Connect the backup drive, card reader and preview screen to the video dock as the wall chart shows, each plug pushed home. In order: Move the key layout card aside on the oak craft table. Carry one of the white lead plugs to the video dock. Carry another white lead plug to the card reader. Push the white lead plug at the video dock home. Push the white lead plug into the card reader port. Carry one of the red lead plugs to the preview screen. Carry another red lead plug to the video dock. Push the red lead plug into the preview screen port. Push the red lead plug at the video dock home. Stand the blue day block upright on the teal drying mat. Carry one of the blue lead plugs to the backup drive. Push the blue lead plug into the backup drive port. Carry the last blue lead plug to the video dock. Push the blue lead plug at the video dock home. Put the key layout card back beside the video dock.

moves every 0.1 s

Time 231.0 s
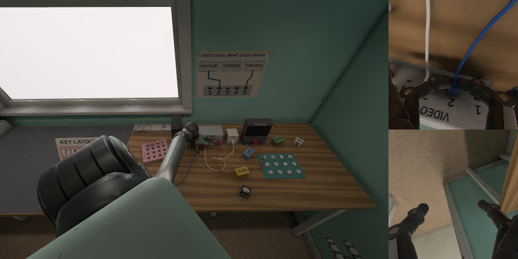C545 R621661253531594516515478596085t500448645i523602629m500550647r477602629e544638188 L509689411516593534402519496004t500514628i523400631m500493629r477400632e473632306 E550544

L500496505i500502502m500500501
L500497502i500503502r500501500
L499497498i500503502
L499498495r500499499
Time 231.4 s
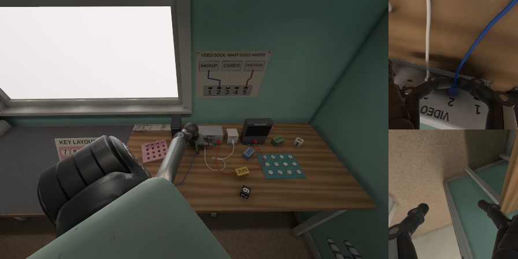C545 R621661252531594516515478596085t500448645i523602629m500550647r477602629e544638187 L508689409517592535402519496004t500514629i523403634m500492630r477404635e472633304 E550544

L499499494i500499500
L499499494i500498499
Lr500495496
Lt500499500i500499499
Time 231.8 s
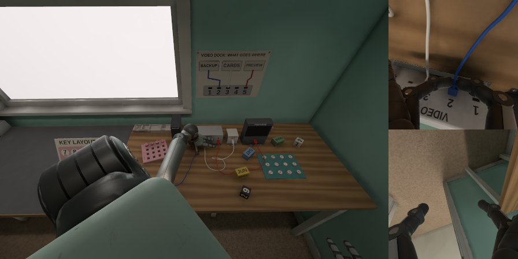C545 R621661252531594516515478596085t500448645i523602629m500550647r477602629e543638187 L508689407517592535402519496003t500513629i523402633m500492630r477403634e472633302 E550544

Li500498498
Lm500499500
Lt500504501i500498498m500495501r500498498
Lt500512502i500498498m500486501
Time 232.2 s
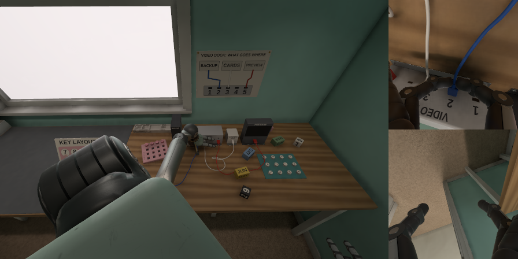C545 R621661252531594516515478596085t500448645i523602629m500550647r477602629e543638186 L508689407517592535402519496004t500513629i523400631m500491631r477399631e472633302 E550544

Lt500516500i500498498m500482500r500498498
L500497498t500514500i500498498m500484500r500497497
L500493497
L499488495501499500500r500496496
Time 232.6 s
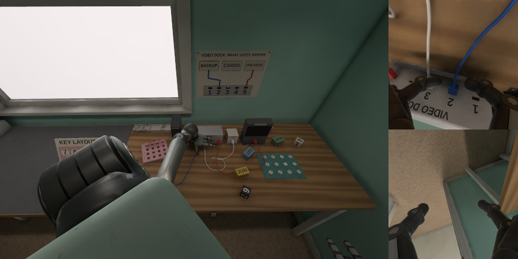C545 R621661252531594516515478596085t500448645i523602629m500550647r477602629e543638186 L508688407517592535402519497036t500527629i523398629m500474631r477400632e472633302 E550544

L499482492501498499500
L497476487500496499500r500497497
L494471479498490499500
L492469473498485498500
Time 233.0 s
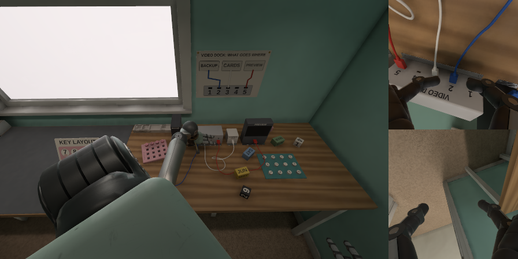C545 R621661252531594516515478596085t500448645i523602629m500550647r477602629e544638186 L507678402515592536403521488040t500529629i523398629m500472631r477400632e475635295 E550544

L489467466498479497500r500497498
L486467462498475497500
L485467459498473496500r500497497
L485469460499473496500
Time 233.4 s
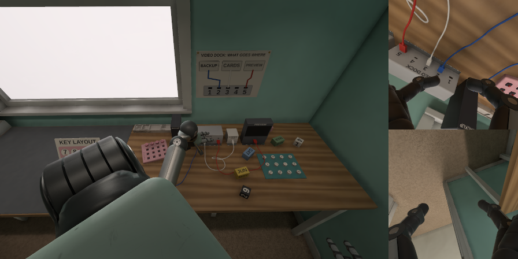C545 R621661252531594516515478596085t500448645i523602629m500550647r477602629e543638187 L501664386507592538414525455040t500530629i523398629m500472631r477398630e471637283 E550544

L487471463499475496500r500499499
L488475469500479496500
L492483478500485497500
L495489486500491499500
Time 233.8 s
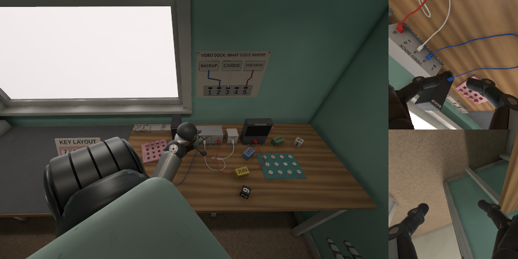C545 R621661252531594516515478596085t500448645i523602629m500550647r477602629e544638187 L497653373499592540434529431040t500530629i523398629m500472631r477397629e459637277 E550544

L498494493500496500500
L499498497
hold
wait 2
Lt500505505i500504503m500495505r500504503
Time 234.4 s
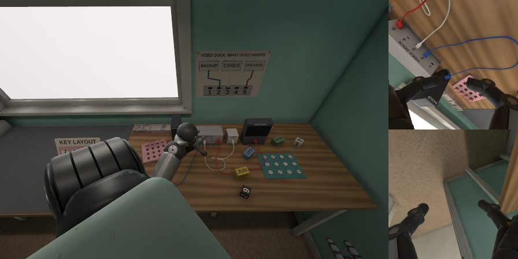C545 R621661252531594516515478596085t500448645i523602629m500550647r477602629e544638187 L496652371498592540436529429040t500530629i523398629m500472631r477397629e457637277 E550544

Lt500517514i500513510m500481514r500513510
Lt500531517i500522515m500465516r500522515
Lt500537512i500524514m500461510r500524514
Li500518510r500518510
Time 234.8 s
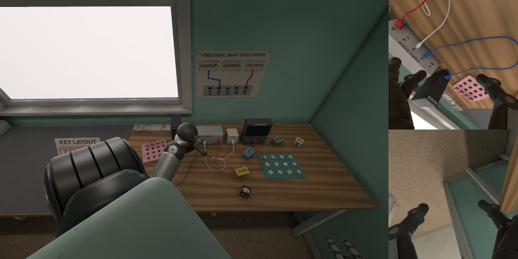C545 R621661252531594516515478596085t500448645i523602629m500550647r477602629e544638187 L496652371498592540436529429098t500555646i523416642m500440648r477416642e457637277 E550544

Lt500517500
Lt500510498m500496499
hold
R499499499 Lm500499500r500501500
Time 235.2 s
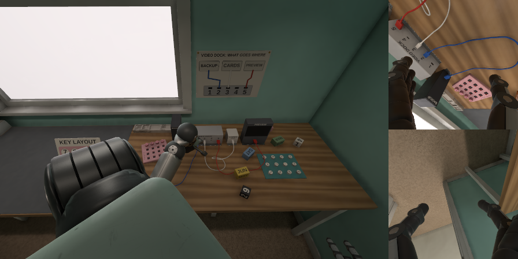C545 R621661252531594516515478596085t500448645i523602629m500550647r477602629e544638187 L496652371498592540436529429126t500573646i523425647m500427647r477425647e457637277 E550544

R499495499e500496500 L499495499e499495502
R500488499e500488500 L499487499e499488502
R500481499e501482501 L499480499e500482502
R499476499e499480504 L500475499e502480503
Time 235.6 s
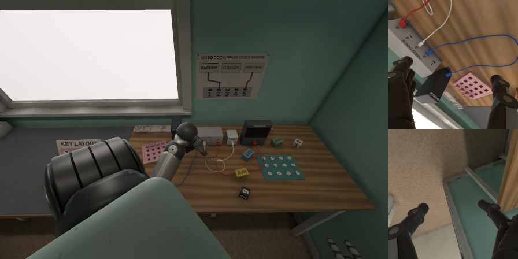C545 R621660252531594516515478596085t500448645i523602629m500550647r477602629e543638187 L496651371498592540436529429126t500575645i523426647m500426647r477426647e457637277 E550544

R499473499e499479505 L500474499e503480503
R500477499e500480502 L500478499e501480502
R500480499e501480501 L499479499e500480501
R500479499e501479500 L499479499e500479501
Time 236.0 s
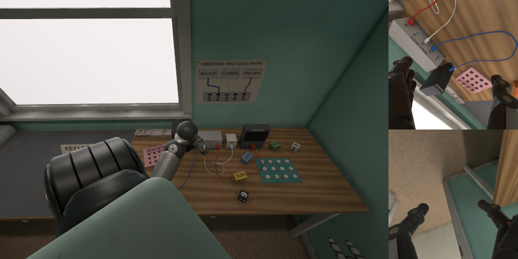C545 R621659252531594516515478596085t500448645i523602629m500550647r477602629e543638188 L496650371498592540436529429126t500575645i523426647m500426647r477426647e458637278 E550544

R500480499e501480499 L500480499e500480501
R500481499e501480499 L500481499e500480501
R499483499e502480497 L500482499e499479500
R499489499e503483494 L499489499e497483499
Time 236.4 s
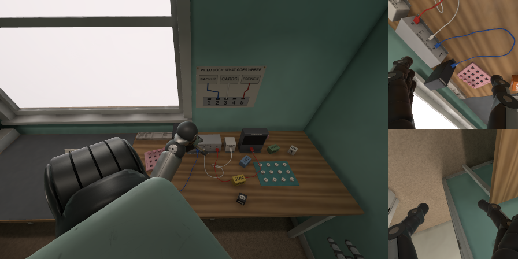C545 R621659252531594516515478596085t500448645i523602629m500550647r477602629e543638188 L496651371498592540436529429126t500575645i523426647m500426647r477426647e457637278 E550544

Le498492500
hold
hold
L500498499
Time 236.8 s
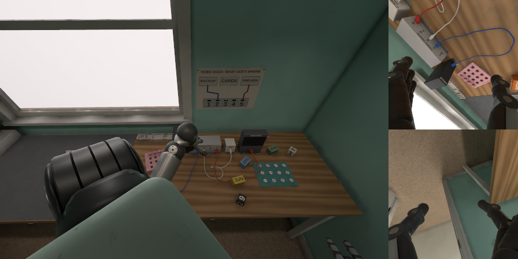C545 R621661252531594516515478596085t500448645i523602629m500550647r477602629e544638187 L496652371498592540436529429126t500575645i523426647m500426647r477426647e457637277 E550544

hold
B499500503
B497500513
B494500528
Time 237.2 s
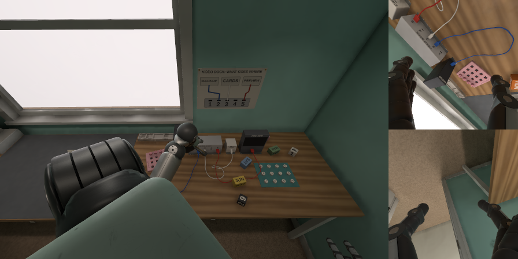C545 R620661252531594516515478596085t500448645i523602629m500550647r477602629e543638187 L496652371498592540436529429126t500575645i523426647m500426647r477426647e456637277 E550544

B490499543
B487499555
B485499563
B484498569
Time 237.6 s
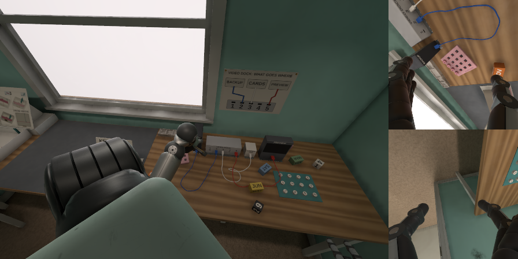C545 R620660252531594516515478596085t500448645i523602629m500550647r477602629e543638186 L496652371498592540436529429126t500575645i523426647m500426647r477426647e456637277 E550544

B484498570
B485499566
B486499561
B488499551
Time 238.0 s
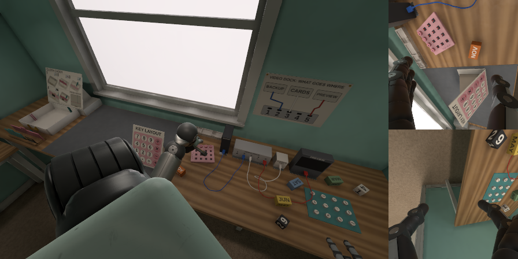C545 R621660252531594516515478596085t500448645i523602629m500550647r477602629e544638187 L496652371498592540436529429126t500575645i523426647m500426647r477426647e457637277 E550544

B491499538
L500499499500499500500 B495499523
L501499499
hold
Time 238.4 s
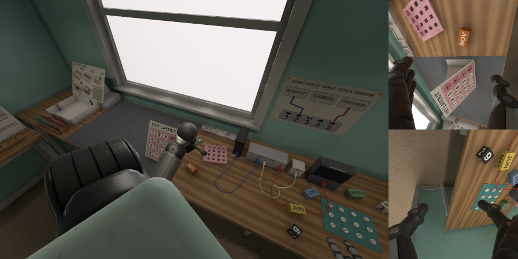C545 R621660252532594516515478596085t500448645i523602629m500550647r477602629e545638187 L496652372498592540437530428126t500575645i523426647m500426647r477426647e458637278 E550544

hold
hold
hold
hold
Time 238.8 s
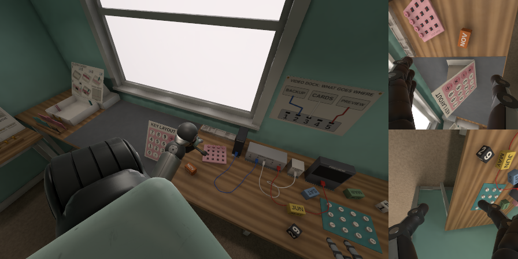C545 R621660252531594516515478596085t500448645i523602629m500550647r477602629e543638187 L496652371498592540437529428126t500575645i523426647m500426647r477426647e456636277 E550544

hold
hold
L497498504500499500500t500499500i500501500m500501500r500501500
L492497511499498499500t500496500i500505500m500504500r500504500
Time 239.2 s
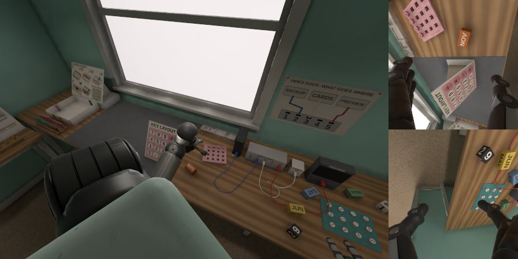C545 R621661252531594516515478596085t500448645i523602629m500550647r477602629e544638187 L496652371498592540437529428126t500575645i523426647m500426647r477426647e457637278 E550544

L486496520499497499500t500492500i500508500m500508500r500507500
L482495528499496499500t500490500i500510500m500510500r500510500
L477493537498495498500t500489500i500510500m500510500r500511500
L474493541498495498500t500491500i500510500m500510500r500511500
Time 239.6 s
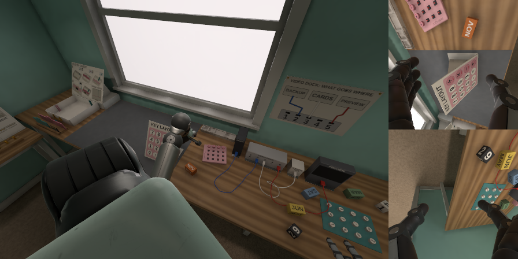C545 R621660252531594516515478596085t500448645i523602629m500550647r477602629e544638187 L488650384498593537442529424111t500565645i523437647m500437647r477437647e466637286 E550544

L473493542498494498500t500493500i500510500m500511500r500511500
L472494542498494498500t500494500i500510500m500511500r500511500
L471496539498495499500t500494500i500510500m500511500r500511500
L472498534498495499500t500493500i500510500m500511500r500511500
